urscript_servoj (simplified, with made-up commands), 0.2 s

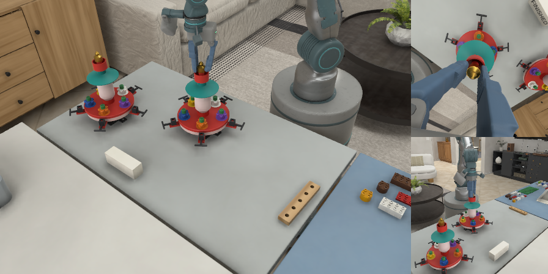R joints 32 6 106 0 66 120, 438 -237 998, 0 0 -100, 47 -88 0, 24. Torso joints 35. Base. Camera 1216 465 1640, -56 -49 -67, -64 77 -3
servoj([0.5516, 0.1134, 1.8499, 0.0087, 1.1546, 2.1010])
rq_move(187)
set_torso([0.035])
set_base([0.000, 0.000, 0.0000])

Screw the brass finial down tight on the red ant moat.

servoj([0.5632, 0.1092, 1.8549, 0.0158, 1.1590, 2.5577])
rq_move(254)
set_base([0.000, 0.000, 0.0001])
